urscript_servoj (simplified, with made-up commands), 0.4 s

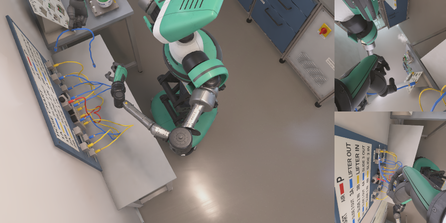R joints 135 62 -84 101 -70 94 -16, 474 -203 1331, 58 71 -40, 0 -49 -87, 0, tips 18 45 106, 18 60 107, 7 45 63, -10 43 56, -22 41 51. L joints 98 42 -95 111 -17 39 22, 388 -107 1103, 35 -89 -29, 93 36 0, 14, tips 18 -27 107, 18 -67 108, 6 -44 74, -10 -40 66, -21 -39 60. Torso joints 267. Base. Camera 428 619 2209, -15 -33 -93, -88 47 -2
right: servoj([2.3646, 1.0797, -1.4592, 1.7604, -1.2207, 1.6442, -0.2830])
right: rq_move(255)
right: set_thumb([0.018, 0.045, 0.106])
right: set_index([0.018, 0.060, 0.107])
right: set_middle([0.007, 0.045, 0.063])
right: set_ring([-0.010, 0.043, 0.056])
right: set_little([-0.022, 0.041, 0.051])
left: servoj([1.7112, 0.7367, -1.6525, 1.9433, -0.2898, 0.6756, 0.3810])
left: rq_move(219)
left: set_thumb([0.018, -0.027, 0.107])
left: set_index([0.018, -0.067, 0.108])
left: set_middle([0.006, -0.044, 0.074])
left: set_ring([-0.010, -0.040, 0.066])
left: set_little([-0.021, -0.039, 0.060])
set_torso([0.267])
set_base([0.000, 0.000, 0.0000])

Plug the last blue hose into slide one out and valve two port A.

right: set_thumb([0.022, 0.066, 0.090])
right: set_index([0.023, 0.040, 0.094])
right: set_middle([0.007, 0.044, 0.063])
right: set_ring([-0.011, 0.042, 0.056])
right: set_little([-0.021, 0.041, 0.052])
left: set_thumb([0.017, -0.027, 0.107])
left: set_middle([0.006, -0.043, 0.075])
left: set_ring([-0.010, -0.041, 0.065])
set_base([0.000, 0.000, 0.0001])
